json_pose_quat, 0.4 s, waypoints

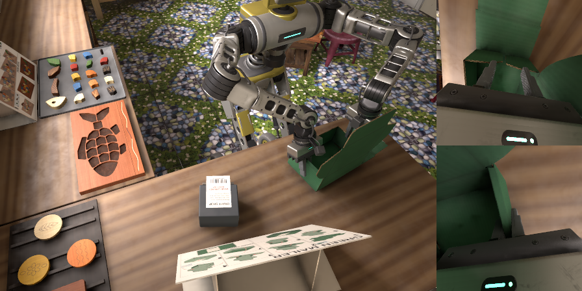R 483 -156 44, 36 1 -93, 6 -100 2, 10. L 473 61 86, 6 0 -100, 100 7 6, 50. Base. Camera 853 -690 867, -57 30 -77, 46 89 0
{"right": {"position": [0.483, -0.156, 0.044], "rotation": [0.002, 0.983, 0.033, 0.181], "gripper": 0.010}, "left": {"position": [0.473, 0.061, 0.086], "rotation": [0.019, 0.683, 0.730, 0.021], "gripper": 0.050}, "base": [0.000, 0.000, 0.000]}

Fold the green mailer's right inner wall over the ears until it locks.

{"right": {"position": [0.483, -0.154, 0.013], "rotation": [-0.008, 0.983, 0.035, 0.180], "gripper": 0.008}, "left": {"position": [0.472, 0.061, 0.082], "rotation": [0.015, 0.684, 0.729, 0.017]}}
